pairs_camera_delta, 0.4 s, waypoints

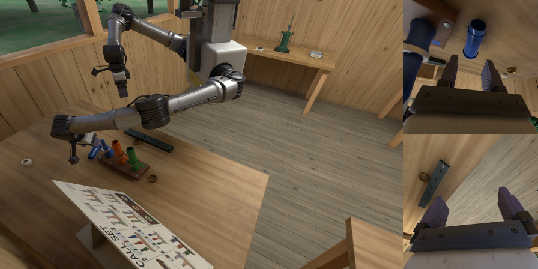R -394 -222 945, -7 74 67, -41 -63 66, 94. L -489 36 838, -2 35 94, -99 -10 2, 46. Base. Camera 692, 6 -74 -67

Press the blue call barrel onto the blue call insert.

R: position x=+0 y=+0 z=+0 | L: position x=+0 y=+7 z=+5 rotation rx=-0.1 ry=+0.0 rz=+0.0 | base forward=+0 left=+0 turn_left=+0.0
